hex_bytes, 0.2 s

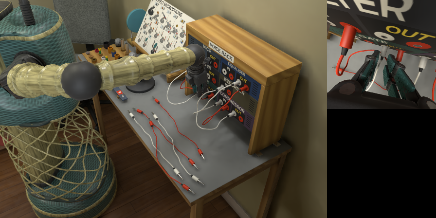R 139 866 1152, 17 94 30, 51 18 -84, 21. Camera 1827, -2 65 76, 100 3 0

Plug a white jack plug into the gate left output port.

7797FD5B18037F8803C1D
